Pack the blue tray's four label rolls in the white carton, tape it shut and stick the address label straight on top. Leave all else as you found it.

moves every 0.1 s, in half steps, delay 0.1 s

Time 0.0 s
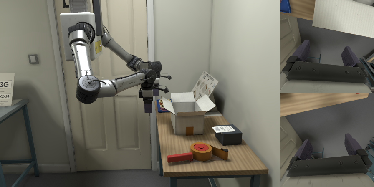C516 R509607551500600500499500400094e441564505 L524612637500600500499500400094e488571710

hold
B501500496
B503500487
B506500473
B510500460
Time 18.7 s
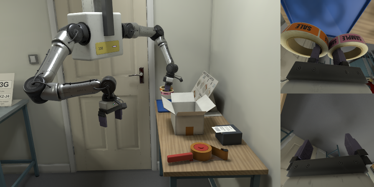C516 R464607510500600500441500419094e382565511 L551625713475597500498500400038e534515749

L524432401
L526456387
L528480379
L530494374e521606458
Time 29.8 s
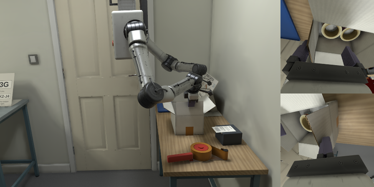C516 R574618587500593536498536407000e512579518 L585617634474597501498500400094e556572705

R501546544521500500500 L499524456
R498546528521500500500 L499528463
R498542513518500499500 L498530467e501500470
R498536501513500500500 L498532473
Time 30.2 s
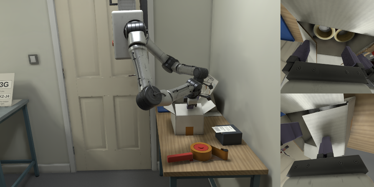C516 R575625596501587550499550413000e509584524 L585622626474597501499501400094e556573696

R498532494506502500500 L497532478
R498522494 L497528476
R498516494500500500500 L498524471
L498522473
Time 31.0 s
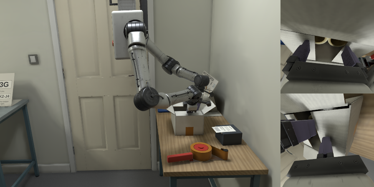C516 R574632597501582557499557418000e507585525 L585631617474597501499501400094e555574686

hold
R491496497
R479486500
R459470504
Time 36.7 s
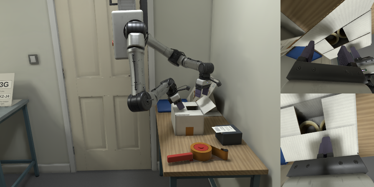C516 R565629607550587499497500400000e498593538 L599613621490599506419495442070e568558692

L534498523491560492500
L536500520491560492500
L534504521493556492500
L527514521494550494500
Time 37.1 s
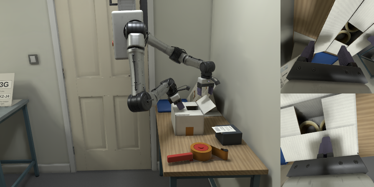C516 R565629607550587499497500400000e498593538 L606612625496600503403497477070e570556695

L512540513494534495500
L498560507
L490556501500504500500
L492536500
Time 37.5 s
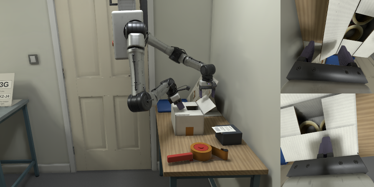C516 R565629607550587499497500400000e498593538 L609620628500600500400500502070e569557697

L487518500
L480506502
L480490508
L482480516e503492530
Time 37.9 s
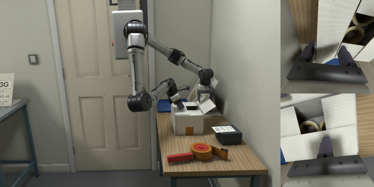C516 R565629607550587499497500400000e498593538 L605625628500600500400500503070e567560697

L475472522e502490541
L464470532e497492551
L450472536
R499510498 L442478537
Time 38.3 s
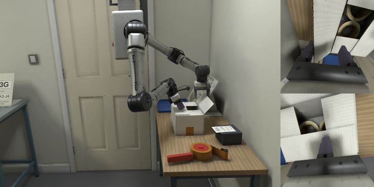C516 R565629607550587499497500400000e498593538 L600619632500600500400500503070e567558706

L436488524
L435498512
L437512507
L444524507
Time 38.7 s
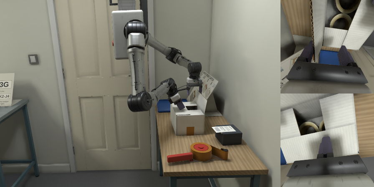C516 R565629607550587499497500400000e498593538 L587616637501600500400501503070e563560716

L453530502
L460534500
L466538500
L475540501501500502500
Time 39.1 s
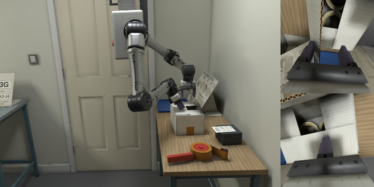C516 R565629607550587499497500400000e498593538 L578621637501600500400501503070e560564717

L482540501
L488538502
L494536502
L498532501
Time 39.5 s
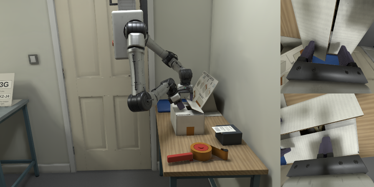C516 R565629607550586499497500400000e498593538 L575628637501600499400501503069e557567716

L500528500
L500522500
hold
hold
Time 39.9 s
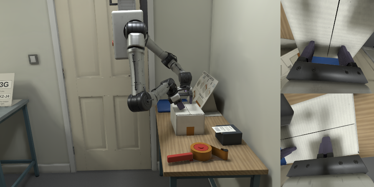C516 R565629607550586499497500400000e498593538 L574632637500600500400500503069e556568716

R491500492
R486490483499500502540
R476474463499500504540
R472464444499498509540e492468440
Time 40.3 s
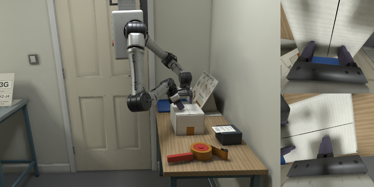C516 R564629605549587498497500400000e497592537 L574632637500600500400500503069e557569715

R472476416498494520540e500452416
R479496398499492530540e505440406
R482506386498492536540e508428403
R481506384497492537540e512420409
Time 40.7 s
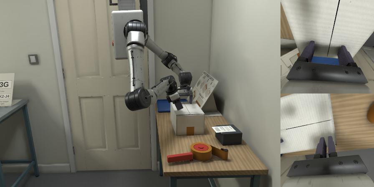C516 R559624589538593499501499400014e497583521 L574632637500600500400500503069e557569715

R481506384497490537540
R481508384497490537533 L501510502
R482508386497492537500
R482508386497492537500
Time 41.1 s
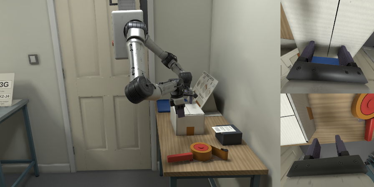C516 R555625564512599499508498400050e499565502 L574632637500600500400500503069e557568716

R481508384497492537500
R483512384497490537500
R490526392497492532500
R495542401499494523500
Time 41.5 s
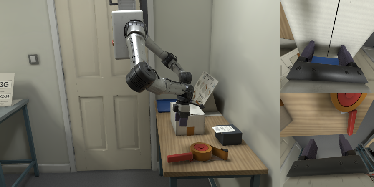C516 R551627540485599496516498401065e502549492 L574632637500600500400500503069e556568716

R500556416499496517500
R505564427497498511500
R510568443
R511568453
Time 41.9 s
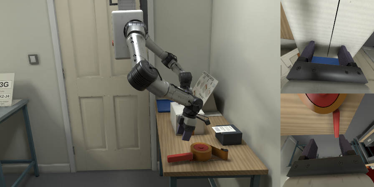C516 R551638521472596495519500402065e503549492 L574632637500600500400500503069e556568716

R509552468500498500500
R507534481
hold
hold
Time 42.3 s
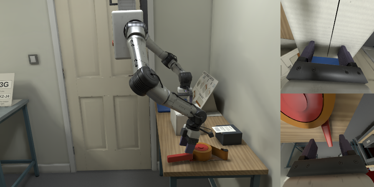C516 R553649513471596495519501402065e505556496 L574632637500600500400500503069e556568716

R500500500
hold
Le506494498
L500510500e526474496
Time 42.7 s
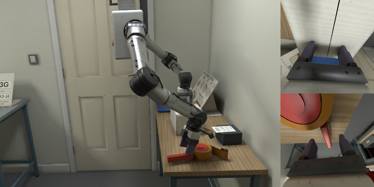C516 R553650513471596494519500402065e505556496 L574632637500600500400500503069e556568716

Le543452491
Le550440487
Le549436481
Le547436475
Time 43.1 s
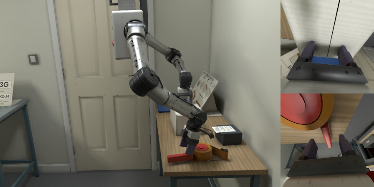C516 R554650513471596494519500402065e505556496 L574632638500600500400500503069e564559714

Le544434468
Le543434462
Le538434455
Le533434450
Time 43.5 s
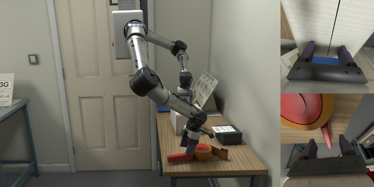C516 R554650513471596494519500402065e505556496 L574632638500600500400500502069e576541706

Le529436443
Le519454452
hold
hold
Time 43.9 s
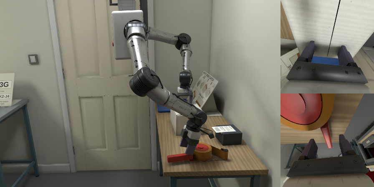C516 R554650513471596494519500402065e505556496 L574632638500600500400500502069e580532699

hold
R496510499
R492522500
R487534500
R487540498
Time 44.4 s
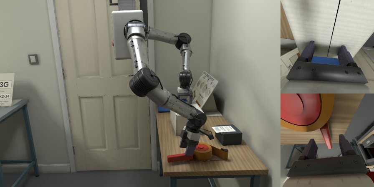C516 R553653513471596495519500402065e504558498 L574632638500600500400500502069e580531698

R487544498
R487544498500500500460
R487536498500500500460
R491526497500500500460
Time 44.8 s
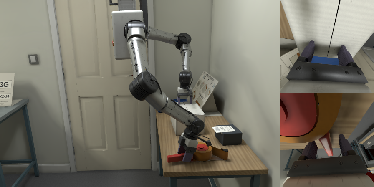C516 R550661512471596495519500402065e504563501 L574632638500600500400500502069e580531698

hold
R498504501500500500460
R498500501498500499460
R498500501500500500463
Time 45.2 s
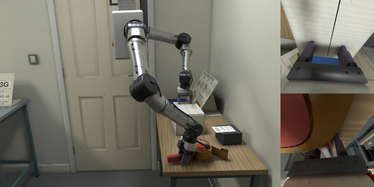C516 R549664512471596495519500402033e504564502 L574632638500600500400500502069e580531698

R499500498500500500500
hold
hold
R500486500
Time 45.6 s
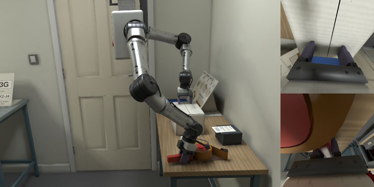C516 R549664512471596494519500402022e504564502 L574632638500600500400500502069e580531698

R500470500
R502442499
R502416499499498496500
R505404503490488495500
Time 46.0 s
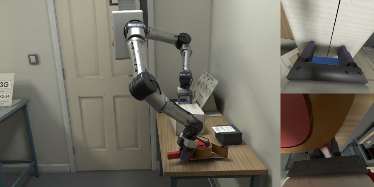C516 R549656512471595493520499402022e503557497 L574632638500600500400500502070e580531698

R509406508481478491500
R511422515469468487500
R515436516462462485500
R518444519459458483500
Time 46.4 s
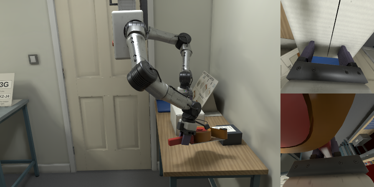C516 R551639514478595476533484407022e503548492 L574632638500600500400500502070e580531698

R520444519459456481500
R521444521459456481500
R521444521459458483500
R521446521459458483500
